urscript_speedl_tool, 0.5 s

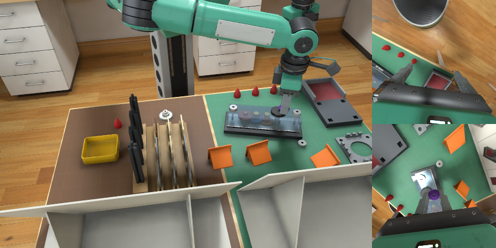R 250 561 662, 0 100 0, -29 0 -96, 29. L 339 520 945, 0 100 0, 90 0 43, 110. Camera 673, -3 68 73, 100 5 0

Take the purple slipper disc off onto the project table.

speedl(in_tool([0.062, 0.129, 0.128, -0.01, -0.01, 0.57]), a=5) # right
rq_move(255) # right
speedl(in_tool([0.000, 0.000, 0.000, 0.00, 0.00, 0.00]), a=5) # left
rq_move(0) # left
